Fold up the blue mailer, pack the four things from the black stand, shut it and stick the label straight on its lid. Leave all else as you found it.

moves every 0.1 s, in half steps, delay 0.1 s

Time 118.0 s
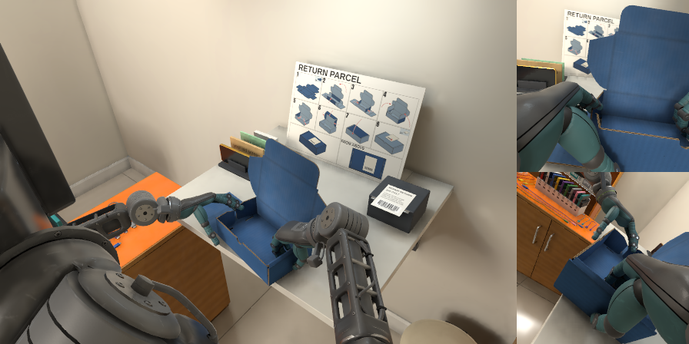C535 R508670395492599507428489568033t517528623i521578625m504576625r487575622e523623289 L469666427569569478450523416096t515513623i522395625m503390624r488393621e344640373

Li493486493
Rt497533487i500474493r500494499 L500498500498500500500t500502499i493485492m505517502r500498500
L500482500i493484492
L498464500t500503498i493482490m505516501r500497499
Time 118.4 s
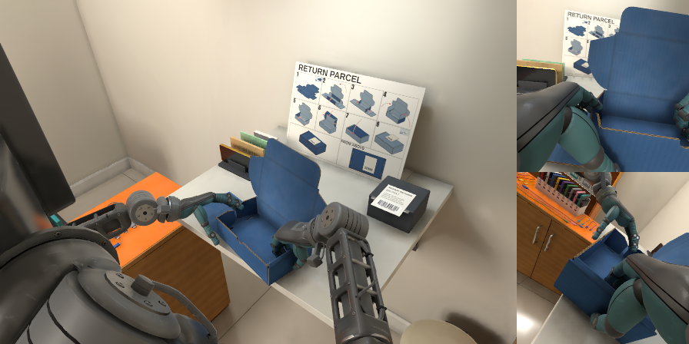C535 R508670395492599507428489568033t516528623i521577625m504576625r487575622e523623289 L469665427569569478451523416096t515513622i522395624m503390624r488391621e344640373

L500454498503502506500i493482490
L503452493508506511500t500505497i493479486m506513500r500495497
Rt501521491i499482494m500492499r501495499 L515446481521514522500i492478485m508513501
Rt502519492i499482494m500495501r500496499 L523442471532520537500t500505497i492481484m509512499r500495496
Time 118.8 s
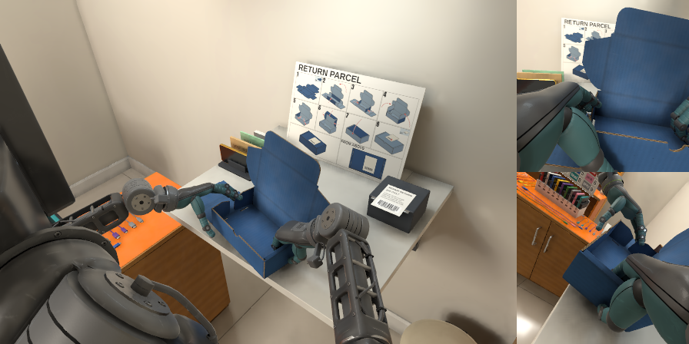C535 R507670395491599508428488568005t513544619i521564623m504564621r488569621e523623288 L468657426564574480448524418096t515517620i522390622m501386622r487388619e345640372

Ri499481493m500495500r500496500 L526436466539524543500t499505498i492483486m509512500r500496497
Rt503523489i500480493m500495499r500497500 L524438465539524545500t500505497i492483486m510512499r500495496
Rt503526488i500480493m500495499r500497500 L519450470534522538500i491484488
Rt503528486m500495499r500497500 L513462475526516528500t500502498i491485490m511514502
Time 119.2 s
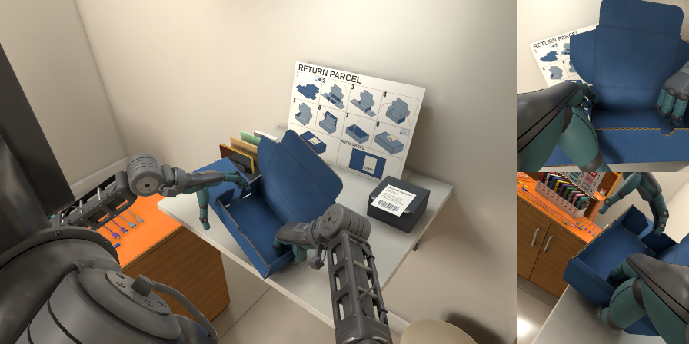C535 R507670395490599509428487568005t513540622i521561623m504559621r488565620e523623288 L472646420537593496430525434096t515523617i522383614m501380616r487382615e354642381

Rt503531484r500497500 L509480484513510516500t500501499i490488492m511516504
Rt503532483i499481492m501494498r500497500 L503492493505506505500i497498501m506507503
Rt506527487m501489495r500495499 Li501507507m500493500
Li502511509m496489499
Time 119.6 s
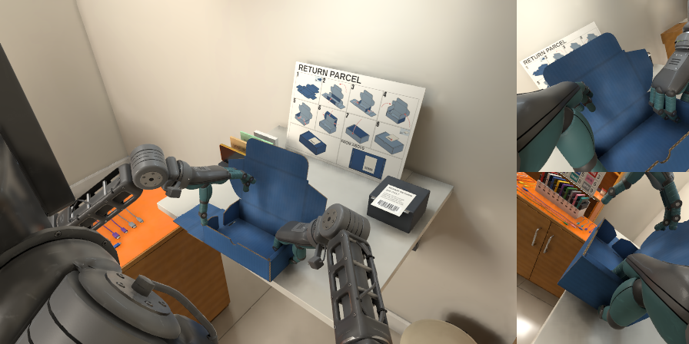C535 R507670395490599509427487568003t511544621i522561624m504563624r488565621e523623288 L473642418528596502424524440096t515525616i518370608m509394620r487381614e360642387

Rt507526487m500488494r501493498 Li502510507m496489498
L502500500
hold
L502500502i501501501
